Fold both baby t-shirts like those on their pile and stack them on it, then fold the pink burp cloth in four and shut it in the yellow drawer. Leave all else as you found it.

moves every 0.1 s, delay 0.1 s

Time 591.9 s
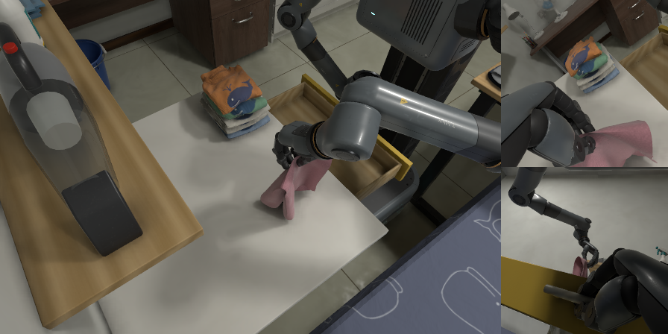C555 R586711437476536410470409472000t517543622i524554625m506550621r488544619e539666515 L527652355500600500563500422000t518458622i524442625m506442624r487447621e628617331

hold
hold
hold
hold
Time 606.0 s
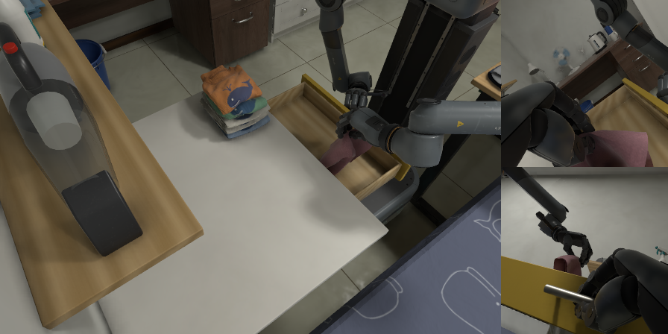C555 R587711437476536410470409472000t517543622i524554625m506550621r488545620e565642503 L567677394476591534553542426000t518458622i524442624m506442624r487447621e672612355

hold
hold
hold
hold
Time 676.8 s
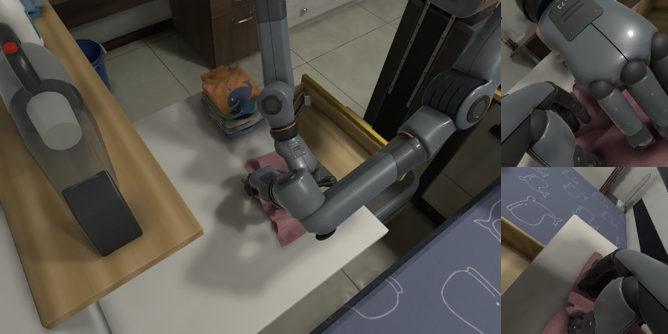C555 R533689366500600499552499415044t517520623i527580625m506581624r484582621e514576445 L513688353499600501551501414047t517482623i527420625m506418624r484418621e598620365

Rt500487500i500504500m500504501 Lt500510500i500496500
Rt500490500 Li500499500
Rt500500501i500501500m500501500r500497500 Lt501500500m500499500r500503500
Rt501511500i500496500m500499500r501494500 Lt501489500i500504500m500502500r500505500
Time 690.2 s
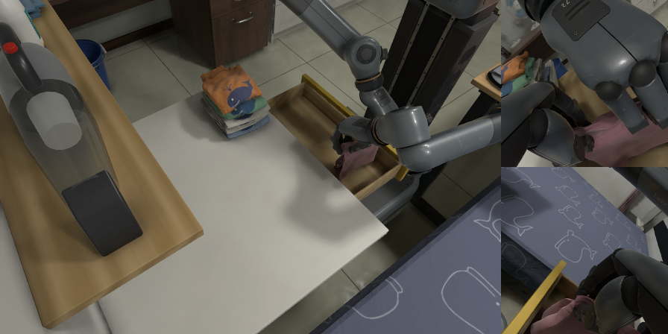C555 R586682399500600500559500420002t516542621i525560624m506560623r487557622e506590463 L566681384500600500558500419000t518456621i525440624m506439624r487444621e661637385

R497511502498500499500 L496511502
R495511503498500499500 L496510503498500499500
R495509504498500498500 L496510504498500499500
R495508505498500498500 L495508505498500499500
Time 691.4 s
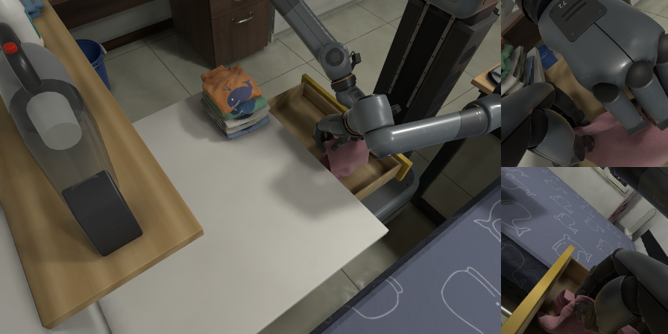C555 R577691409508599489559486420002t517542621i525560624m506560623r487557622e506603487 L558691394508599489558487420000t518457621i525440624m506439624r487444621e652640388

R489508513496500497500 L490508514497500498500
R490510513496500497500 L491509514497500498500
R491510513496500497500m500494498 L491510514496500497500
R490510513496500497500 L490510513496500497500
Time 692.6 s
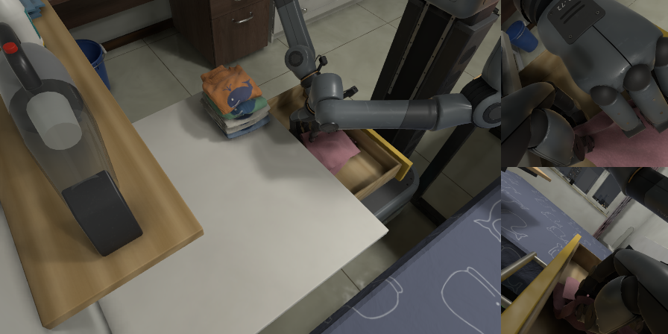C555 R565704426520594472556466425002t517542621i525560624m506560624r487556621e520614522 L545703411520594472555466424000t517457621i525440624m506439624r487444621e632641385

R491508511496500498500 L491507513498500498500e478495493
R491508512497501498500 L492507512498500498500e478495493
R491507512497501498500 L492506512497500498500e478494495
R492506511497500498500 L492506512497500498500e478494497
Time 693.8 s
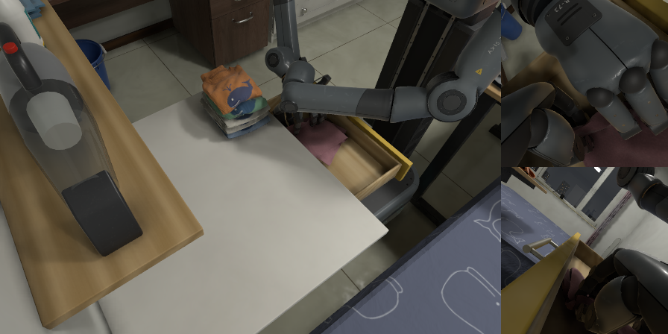C555 R555711439527588462552453429002t517542621i525560624m506560624r487556621e528616530 L536710425527588462552453428000t517457621i525440624m506439624r487444621e608634383

L500500500
hold
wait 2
L500501500
hold
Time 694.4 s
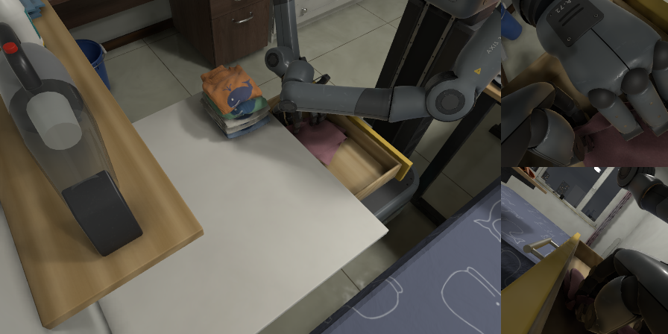C555 R555711439527588462552453429002t517542621i525560624m506560624r487556621e528616531 L536710425527589462552454428000t517457621i525440624m506439624r487444621e607634383

L500501500
hold
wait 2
R500498499501500501500 L500497499501500501500
R500495499503500502500 L500494498503500502500e503498490
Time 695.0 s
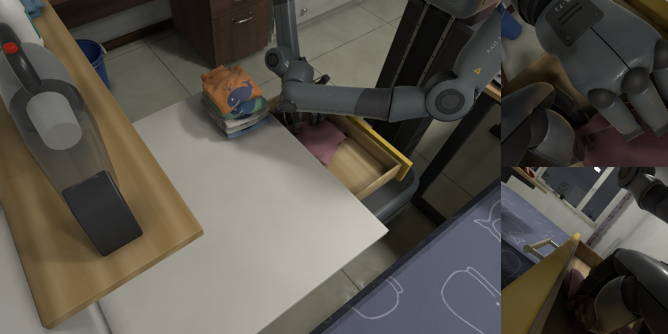C555 R555711439527589462552454429002t517542621i525560624m506560624r487556621e528616531 L536710425527589462552454428000t517457621i525440624m506439624r487444621e607634383

R501492498504500502500t503518492 L501492498504500503500e504497486
R501490498505500503500 L501491498505500503500e506497486
R501488498506500504500 L500489498506500504500
R500487499506500504500 L500487498506500504500
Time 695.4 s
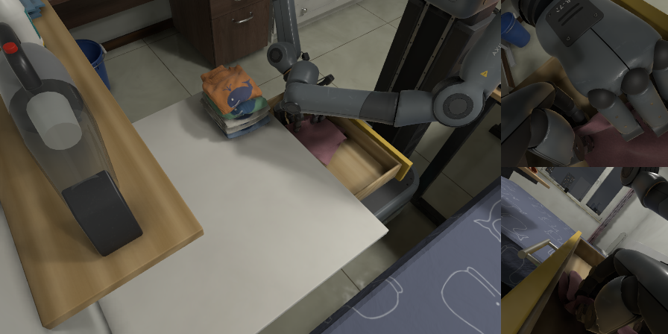C555 R555707439523592468554461426002t517542621i525560624m506560624r487556621e525612531 L536707424523592468554461425000t517457621i525440624m506439624r487444621e609633378

R501484499506500505500 L501484499506500505500
R500482499507500505500 L500482499507500505500
R500481500508499505500 L500480499508500505500
R500479500509499506500r500499500 L499479500508500506500
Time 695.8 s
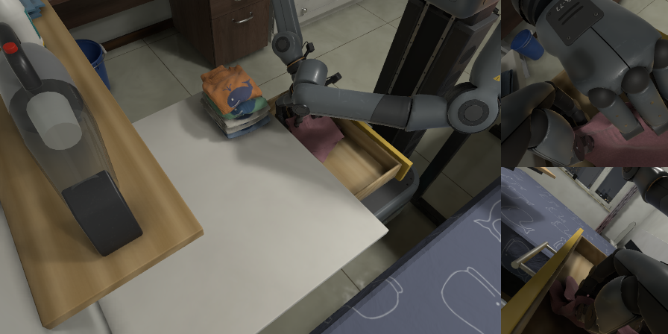C555 R555701438516596477557472422002t517542621i525560624m506560624r487556621e519605530 L536700424516596478556473422000t517457621i525440624m506439624r487444621e615634374

R499477501508499506500 L499478501508500506500
R498477503508500505500 L498477502508500505500
R498478504507500505500 L498478502507500504500
R498479504506500504500 L498479503506500504500
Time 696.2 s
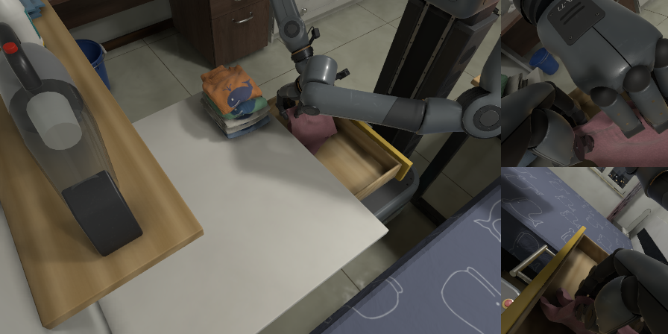C555 R554691439508599489559487420002t516542621i525560624m506560624r487556621e508591524 L535690425508599489558487419000t517456621i525440624m506439624r487444621e621634371

R497481504506500503500 L497480503506500504500
R497482504505500503500 L497482504505500503500
R498483504504500503500 L497484504504500503500
R498485504504500502500 L498485504503500502500
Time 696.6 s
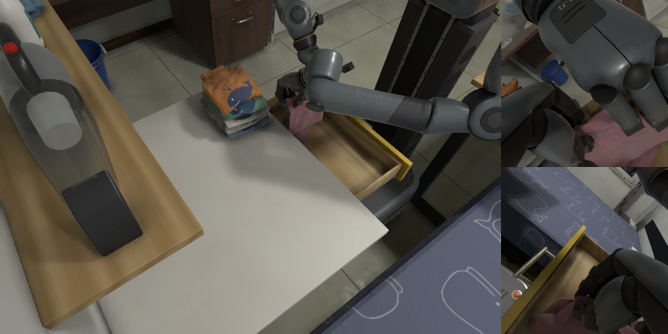C555 R553683441502600496559496419002t516542621i525560624m506560624r487556621e502577516 L533682427502600497558496419000t517456621i525440624m506439624r487444621e623634370

R498488504503499502500 L498488503502500501500
R498491503t503519492 L498490503502500501500
R499495501501500501500 L499494502501500501500
R499498500
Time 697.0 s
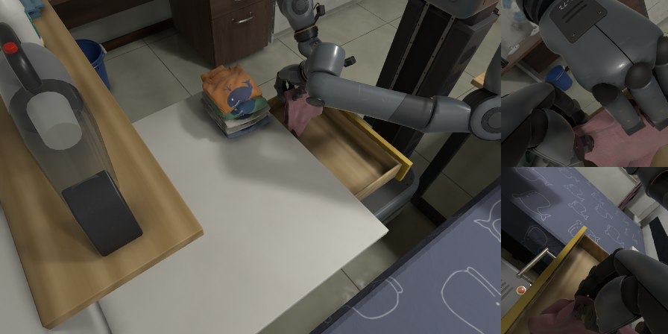C555 R552678443500600499559500420002t516542621i525560624m506560624r487556621e500569513 L532677428500600501558501419000t517456621i525440624m506439624r487444621e623634369

Ri499486495 L500500500
Rm500493497r500499500
hold
hold
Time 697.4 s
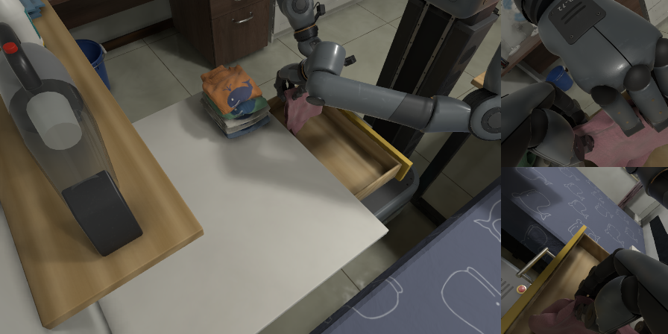C555 R551678443499600500559500419002t516542622i525560624m506560624r487556621e500568513 L532677428500600500558500419000t517456621i525440624m506439624r487444621e623634369

hold
hold
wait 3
R500496500
R500491500 L500499500
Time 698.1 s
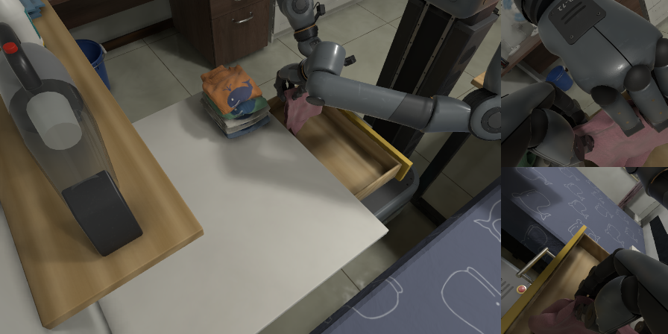C555 R551678443499600500559500419002t516542622i525560624m506560624r487556622e500568512 L532677428500600500558500419000t517456621i525440624m506439624r487444621e623634369

R500487500 L501498500
R500486500 L501497501
R499484499 L501498501
R499483499 L501498501
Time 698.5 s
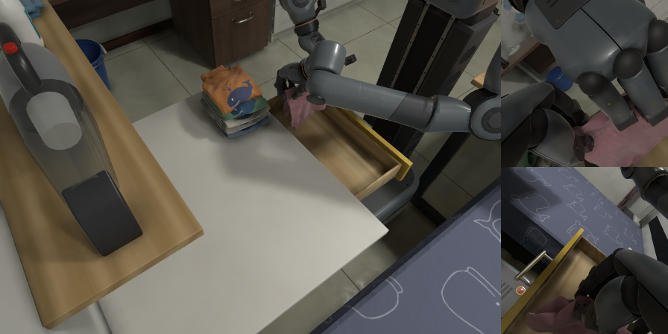C555 R551674443499600500559500419002t516542622i525560624m506559624r487556622e500563513 L533676428500600500558500419000t517456621i525440624m506439624r487444621e623633369

R499482499 L501498500
R500484500t503520491r500498499 L501498500
R501486500i499486495
R500489500 L500500500
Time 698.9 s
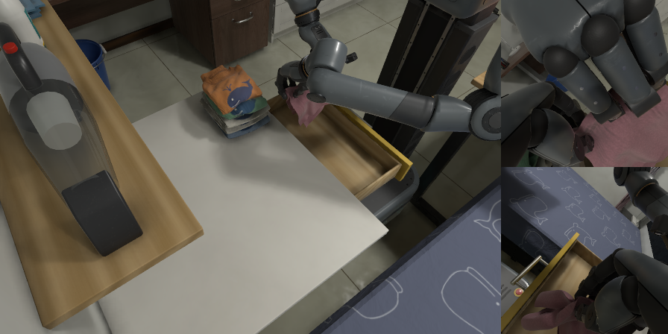C555 R551666442500600500559500419002t516542622i525560624m506560624r487557622e501556513 L533675429500600501558501419000t517456621i525440624m506439624r487444621e623633369

L500500499
hold
hold
hold
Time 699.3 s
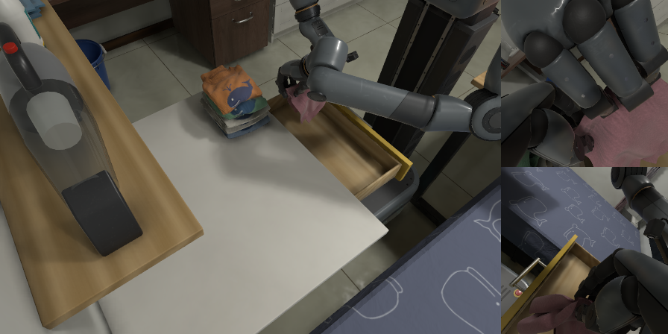C555 R551663442500600500559500419002t515541622i525559624m506559624r487556622e502553513 L533675429500600501558501419000t517456621i525440624m506439624r487444621e623633369

hold
Lt502488495i499511496m500505498r500498500
Lt500502500i500502499m500499500r499493501
Lt500515502i501494500m500495500r499491500
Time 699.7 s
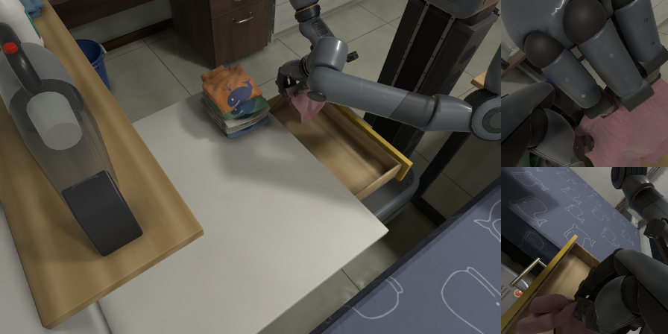C555 R551663442500600500559500419002t515541622i525559624m506559624r487556622e502553513 L533675429500600501558501419000t517456621i525440624m506439624r487444621e623633369

R501499500 Lt499517503i501492501m500494501r499491500
Ri499486495 Lt499515502i501492501
Lt500506501i500497500m500498500
hold
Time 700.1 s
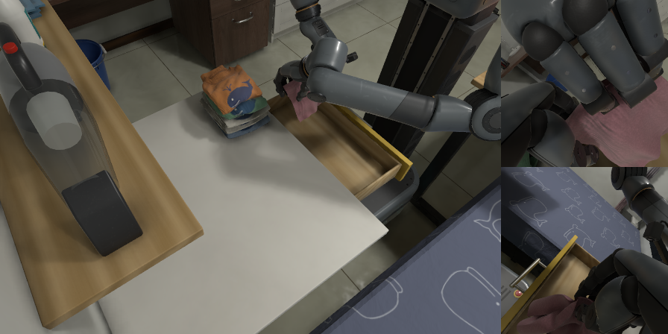C555 R551663442500600500559500419002t515541622i525559624m506559624r487555621e502553513 L533675429500600500558500419022t517472624i525434625m506433625r486434621e623633369

hold
hold
hold
hold
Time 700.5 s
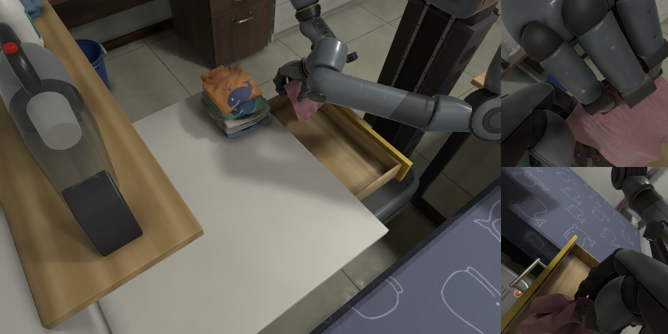C555 R551663442500600500559500419002t515541622i525559624m506559624r487555621e502553513 L533675429500600500558500419024t517474624i525433624m506433624r486433621e623633369

hold
hold
hold
hold
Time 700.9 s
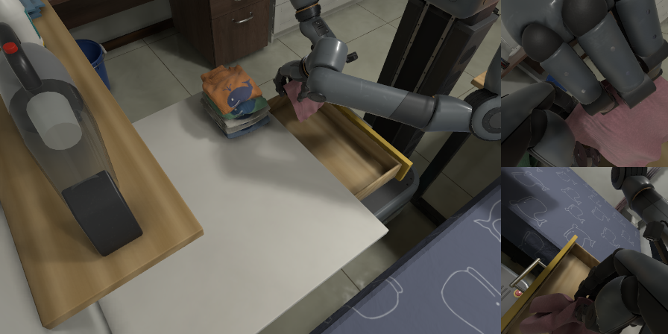C555 R551663442500600500559500419002t515541622i525559624m506559624r487555621e502553513 L533675429500600500558500419024t517474624i525433624m506433624r486433621e623633369

hold
L500496500t500496500i500503500m500504500r500503500
L499492500t500494499i500501500m500501500r500505500
L499491499t500497500i500501500m500501500r500502500
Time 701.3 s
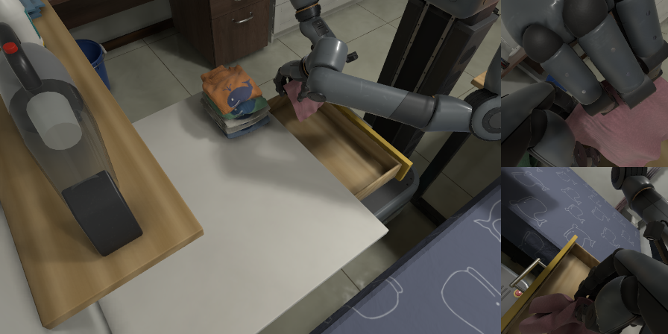C555 R551663442500600500559500419002t515541622i525559624m506559624r487555621e502553513 L533674429500600500558500419023t517473624i525434624m506434624r486433621e623633369

L499492499t500495500i500504500m500505500r500505500
L500495499m500505500r500505500
L500497500t500496500i500504500m500505500r500505500
Lt500496500i500504500m500505500r500504500
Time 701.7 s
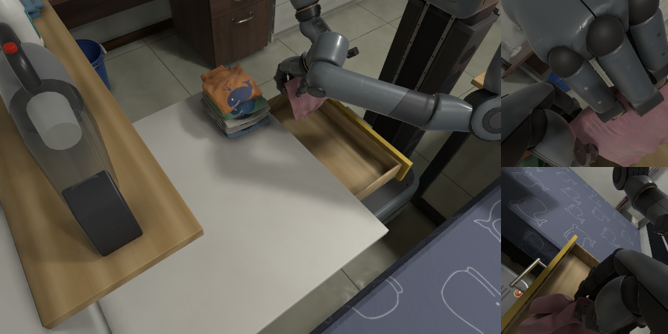C555 R551663442500600500559500419002t515541622i525559624m506559624r487555621e502553513 L533671428500600500558500419013t517467624i525437624m506438625r486439621e622633368

Li500504500
Lt500496500i500504500m500505500r500504500
Lt500495500i500505500m500505500r500505500
Lt500495500i500505500m500505500r500505500
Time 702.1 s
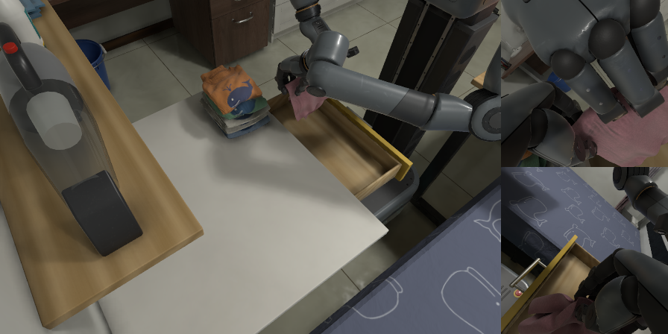C555 R551663442500600500559500419002t515541622i525559624m506559624r487555621e502553513 L533671428500600500558500419004t517463624i524442625m506444625r487444621e622633368

Lt500495500i500505500m500506500r500506500
Lt500493499i499506499m500507499r500505500
Lt500497499i499507499
Lt500492498i500505499m500504498
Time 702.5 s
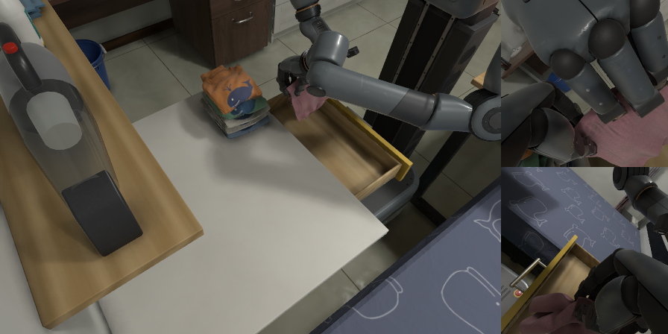C555 R551663442500600500559500419002t515541622i525559624m506559624r487555621e502553513 L533671428500600500558500419000t517463625i524445626m506447627r487451621e622633368

Lt501484495i499508497m500506497
Lt502477492i499511495m500508496
Lt503472490i499511495m500510495
Li499511495
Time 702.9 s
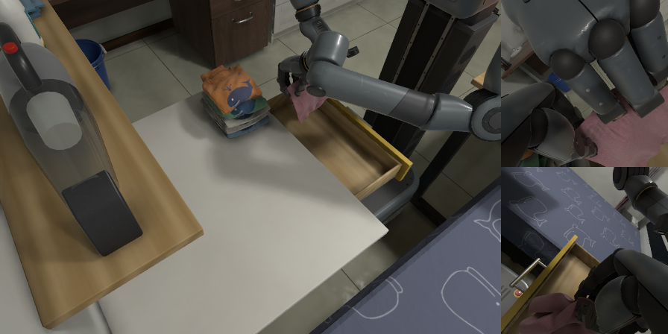C555 R551663442500600500559500419002t515541622i525559624m506559624r487555621e502553513 L533671429500600500558500419000t517464625i524449625m506448626r487452621e622633368

hold
hold
hold
R503496498e498494491 L501495498
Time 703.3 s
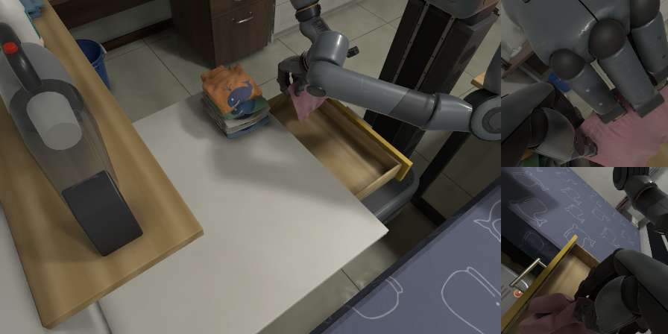C555 R551663442500600500559500419002t515541622i525559624m506559624r487555621e502553513 L533671429500600500558500419000t517464625i524449625m506448627r487452621e622633368

R507493496 L503489496
R508492494501500500500 L504485494
R510490492e498488480 L505484492
R510488489e499486475 L506482491
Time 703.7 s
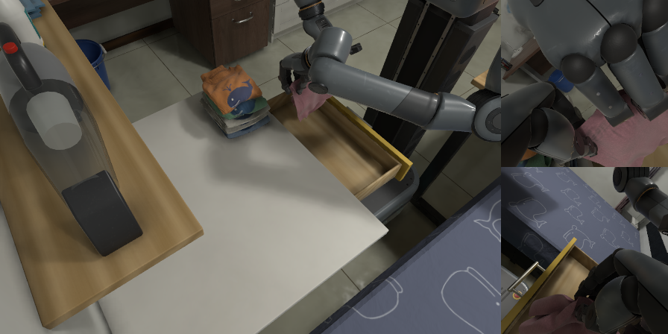C555 R553660440500600500559500419002t515541622i525559624m506559624r487555621e501550508 L534667427500600500558501419000t517464625i524449625m506448627r487452621e623632367

R509487485 L507480489
R507486480 L507479485
R505486477 L507478481
R501489477 L505479476
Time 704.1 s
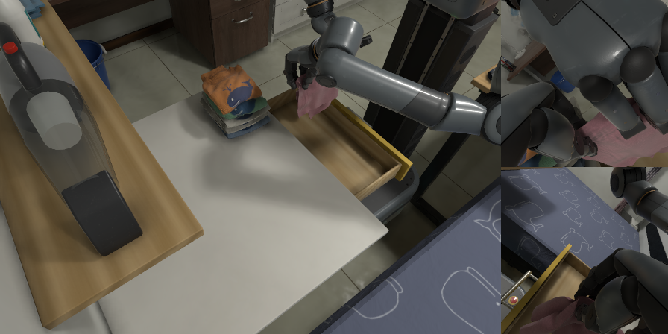C555 R557655434500600500559500419002t515541622i525559624m506559624r487555621e501544498 L536659422500600500558501419000t517464625i524449625m506448627r487452621e625630363

R496492479 L502482474
R491496481 L496489477
R488499483 L490495481
R484500483 L485499482
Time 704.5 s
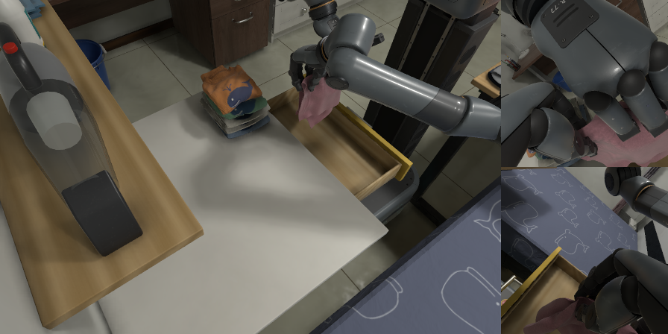C555 R556651425500600500559500419002t515541622i525559624m506559624r487555621e501541491 L537651412500600501558501419000t517464625i524449625m506448627r487452621e627627358

R482500483 L483500482
R481500483 L481500481
R481500483 L479500481
R481500483 L478500481
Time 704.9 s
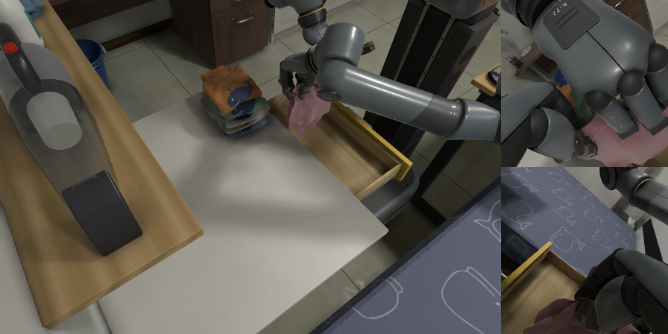C555 R548651417500600500559500419002t515541622i525559624m506559624r487555621e500544491 L530651404500600501558501419000t517464625i524449625m506448627r487452621e622625356

R481500484 L478501482
R481500485 L479501484
R483500486 L481500485
R485500488 L483499487
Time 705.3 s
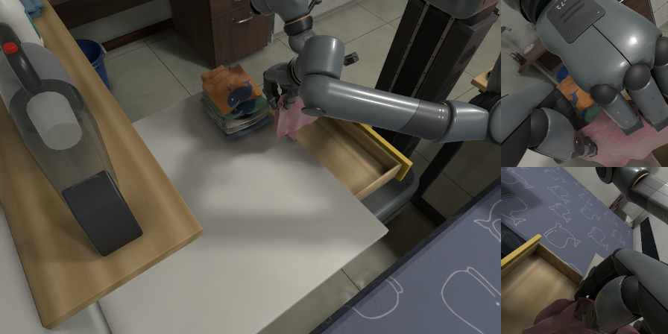C555 R540651410500600500559500419002t515541622i525559624m506559624r487555621e499547491 L521651396500600501558501419000t517464625i524449625m506448627r487452621e615622356

R488500491 L486500490
R493500495 L492500494
hold
L500499500
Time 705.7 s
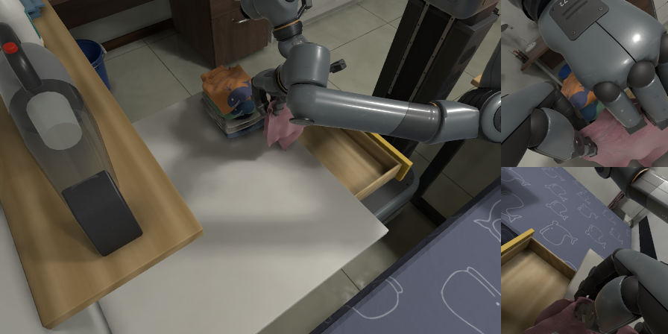C555 R535651406500600500559500419002t515541622i525559624m506559624r487555621e499549490 L515651392500600501558500419000t517464625i524449625m506448627r487452621e610620356

hold
hold
hold
hold
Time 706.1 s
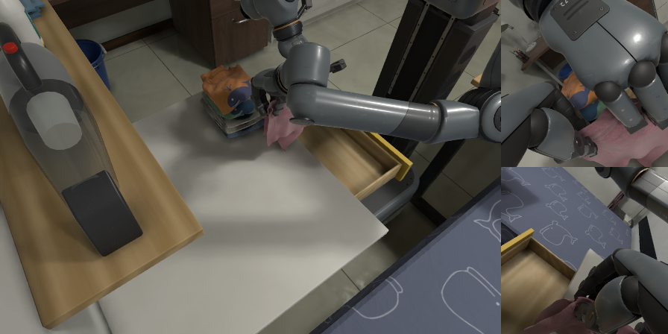C555 R535651406500600500559500419002t515541622i525559624m506559624r487555621e499549490 L515651392500600501558501419000t517464625i524449625m506448627r487452621e610620356

hold
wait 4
Re501496497
Re502490494
Re503488492
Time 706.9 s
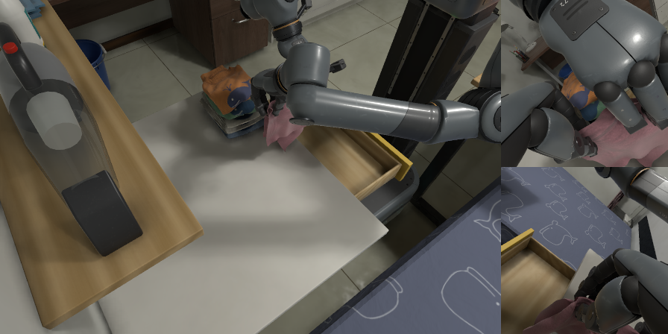C555 R534651406500600500559500419002t515541622i525559624m506559624r487555621e499549489 L515651392500600500558500419000t517464625i524449625m506448627r487452621e610620356

Re504487491
Re504488491
Re504490493
Re503491495
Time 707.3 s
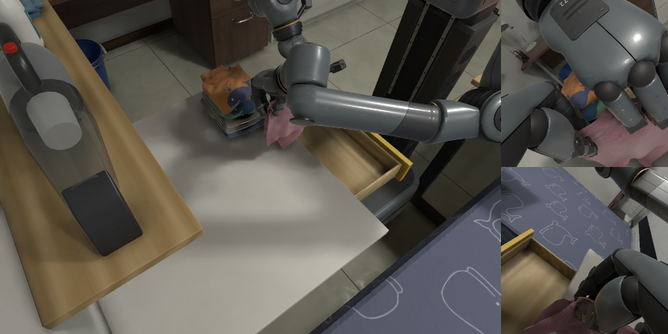C555 R535651406500600500559500419002t515541622i525559624m506559624r487555621e500543486 L515651392500600501558500419000t517464625i524449625m506448627r487452621e611620356

Re503492494
Re503492494
Re503493495
Re503494496
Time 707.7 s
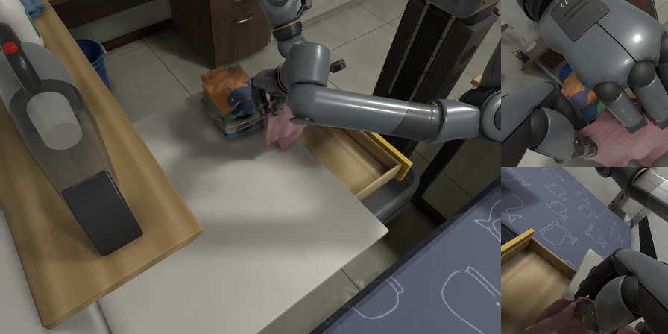C555 R534651406500600500559500419002t515541622i525559624m506559624r487555621e502540483 L515651392500600500558500419000t517464625i524449625m506448627r487452621e611620356

Re503494495
Re503494496
R500499499e503494495
Re503494495
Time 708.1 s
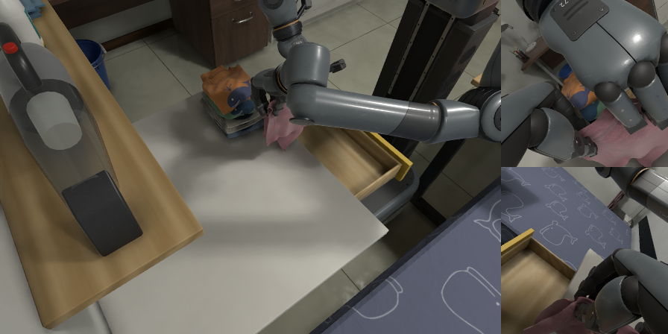C555 R535651406500600500559500419002t515541622i525559624m506559624r487555621e503537481 L515651392500600500558500419000t517464625i524449625m506448627r487452621e611620356

Re503494496
Re503495496
R500502500e502498496 L500501499
R500505497501500501500e499505496 L500505497501500501500
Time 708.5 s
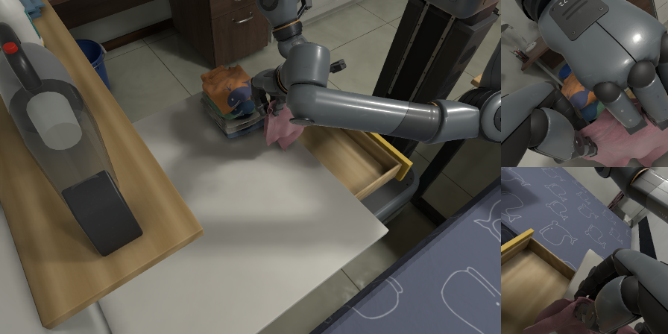C555 R535651406500600500559500419002t515541622i525559624m506559624r487555621e504535479 L515651392500600501558500419000t517464625i524449625m506448627r487452621e610620356

R501509495e496510496 L501509495
R502510494501500501500e494515498 L502511494502500501500
R503510494502500502500 L503510493502500502500
R504510493503500502500 L504510493502500502500
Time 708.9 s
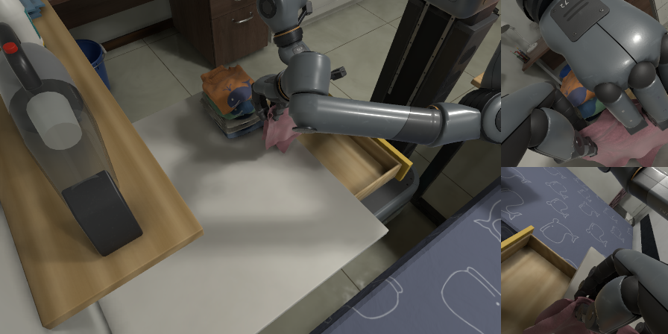C555 R535655404499600502559502420002t515541622i525559624m506559624r487555621e503539477 L515654390499600502558503419000t517464625i524449625m506448627r487452621e612621356

R506510491502500502500 L506509492502500502500
R508509490502500502500 L507509490503500502500
R508508489503500502500 L508509489503500502500
R509508488503500502500 L509509488503500502500
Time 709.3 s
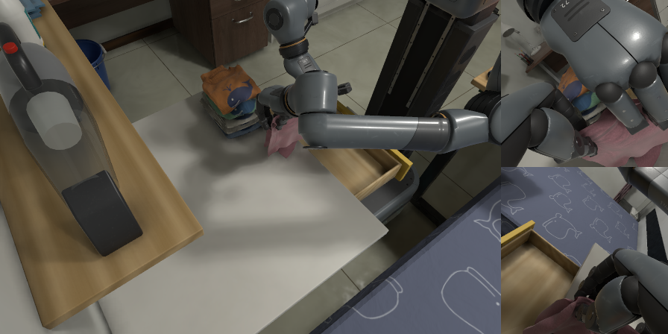C555 R537659401496600506559507420002t515541622i525559624m506559624r487555621e501546475 L517658386496600506558507419000t517464625i524449625m506448627r487452621e617623357

R510509486503500503500 L510509487503500502500
R510510486503500503500e500518487 L510510486504500502500
R510510487503500503500 L510511486504500502500
R510511487503500503500 L510511487504500503500
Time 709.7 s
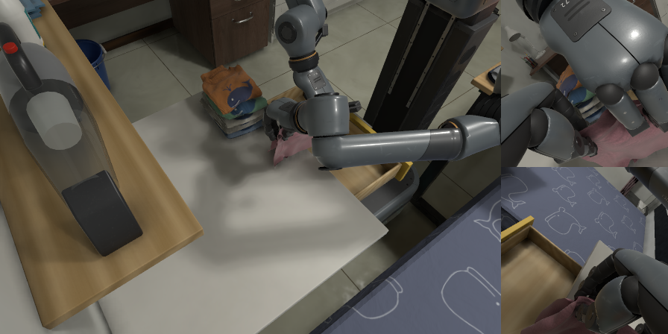C555 R541662396492599510559513420002t515541622i525559624m506559624r487555621e502551468 L521662382493599510558512419000t517464625i524449625m506448627r487452621e622625357

R510511487503500503500 L509512487503500503500
R510513488504500503500 L509513487503500503500
R509513488504500503500 L509513487504500502500e509506507
R509513487504500503500 L509513487504500502500
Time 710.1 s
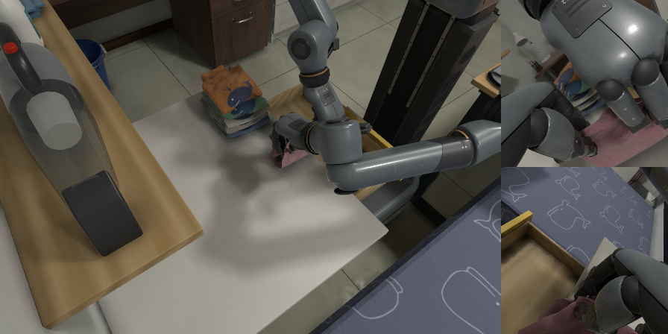C555 R545668390488598516558520421002t515541622i525559624m506559624r487555621e505556459 L525668375488598516557520420000t517463625i524449625m506448627r487452621e628627358

R509513487504500503500 L509513488504500503500
R509513488504500503500 L509514488504500503500
R509513488504500503500 L509514488504500503500
R509513488504500503500 L508513488504500503500
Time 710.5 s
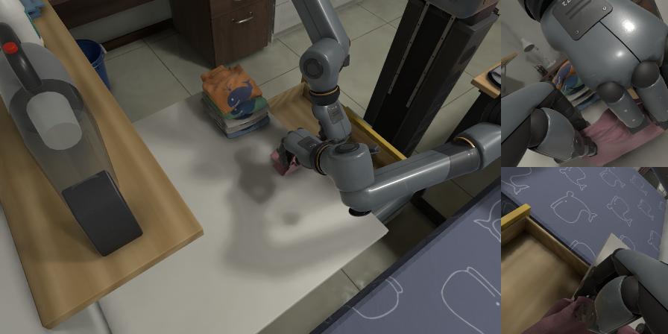C555 R549674385483596522557528423002t515541622i525559624m506559624r487555621e510560449 L529674370484596522556527422000t517463625i524449625m506448627r487452621e631629361

R509513489504500503500 L508513488505500503500
R508513489504500504500e517509480 L508512489505500504500
R508512489505500504500e516510482 L508511489505499504500
R509510489505500504500e512517488 L508511489505499503500e502504501
